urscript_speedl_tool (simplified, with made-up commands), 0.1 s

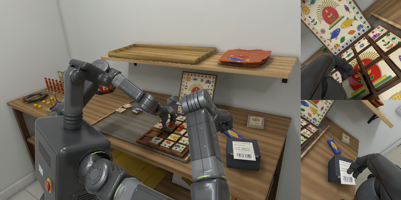R 181 441 665, 11 99 13, 65 -17 74, 54, tips 15 12 124, 24 81 126, 6 82 125, -10 40 66, -22 39 59. L 44 598 1023, 9 99 12, -58 15 -80, 44, tips 14 -17 124, 24 -75 125, 6 -75 125, -10 -42 56, -22 -42 51. Base. Camera 1450, -3 40 92, 100 9 0

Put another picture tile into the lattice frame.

right: speedl(in_tool([0.000, 0.000, 0.000, 0.00, 0.00, 0.00]), a=5)
right: rq_move(112)
right: set_thumb([0.000, 0.000, 0.000])
right: set_index([0.000, 0.000, 0.000])
right: set_middle([0.000, 0.000, 0.000])
right: set_ring([0.000, 0.000, 0.000])
right: set_little([0.000, 0.000, 0.000])
left: speedl(in_tool([0.003, 0.007, 0.024, 0.00, 0.00, 0.00]), a=5)
left: rq_move(179)
left: set_thumb([0.000, 0.000, 0.000])
left: set_index([0.000, 0.000, 0.000])
left: set_middle([0.000, 0.000, 0.000])
left: set_ring([0.000, 0.000, 0.000])
left: set_little([0.000, 0.000, 0.000])
set_base([0.000, 0.000, 0.00])
